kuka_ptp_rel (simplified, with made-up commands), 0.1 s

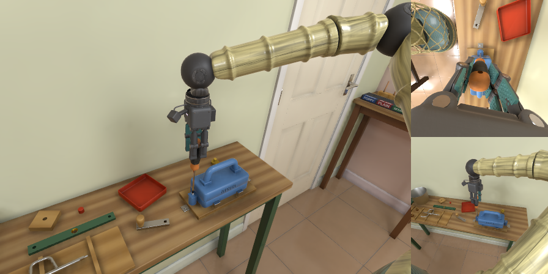R joints 132 40 53 113 -62 -74 -13, 657 -156 1101, -2 -1 -100, 95 -32 -2, 32. Torso joints 644. Base. Camera 191 196 1514, 65 -54 -53, -60 -80 7

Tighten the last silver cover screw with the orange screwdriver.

PTP_REL {A1 0.98, A2 -0.72, A3 -1.47, A4 -0.12, A5 1.10, A6 1.08, A7 10.40}
GRIP(23.1)
